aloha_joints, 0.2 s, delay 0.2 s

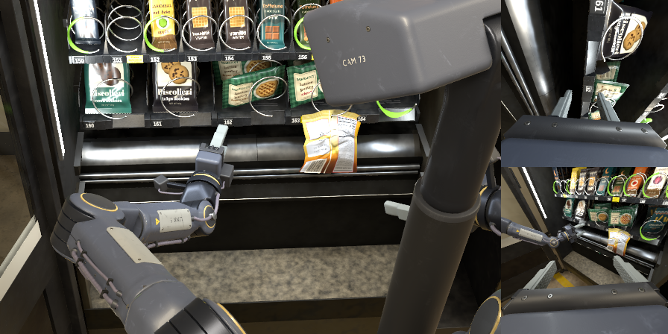R joints 19 22 -6 138 107 47 8, 425 -164 153, 68 61 -41, 66 -75 -3, 110. L joints 32 95 37 65 125 44 63, 747 137 -21, 96 -29 1, -1 -1 100, 48. Torso joints 472. Camera -437 202 1065, 71 -8 -70, -7 -100 3
[0.560, 1.652, 0.640, 1.127, 2.180, 0.774, 1.099, 0.44, 0.337, 0.386, -0.105, 2.409, 1.863, 0.821, 0.147, 1.00, 0.472]

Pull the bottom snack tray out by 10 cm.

[0.545, 1.663, 0.657, 1.103, 2.222, 0.762, 1.083, 0.44, 0.337, 0.386, -0.105, 2.409, 1.863, 0.821, 0.147, 1.00, 0.472]
